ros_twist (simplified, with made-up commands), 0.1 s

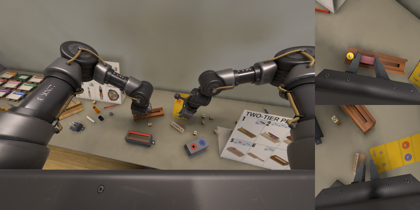R 460 -143 98, 15 23 -96, 96 -28 8, 14. L 498 99 73, 41 9 -91, 21 -98 -1, 39. Base. Head 0 54. Camera 123 0 660, 59 0 -81, 0 -100 0

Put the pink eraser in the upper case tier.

right_twist: {linear: {x: 0.000, y: 0.000, z: 0.000}, angular: {x: 0.00, y: 0.00, z: 0.00}}
right_gripper: {position: 0.014}
left_twist: {linear: {x: -0.004, y: 0.001, z: -0.044}, angular: {x: 0.00, y: 0.00, z: 0.00}}
left_gripper: {position: 0.037}
cmd_vel: {linear: {x: 0.000, y: 0.000}, angular: {z: 0.00}}
head: {pan: 0.00, tilt: 0.00}
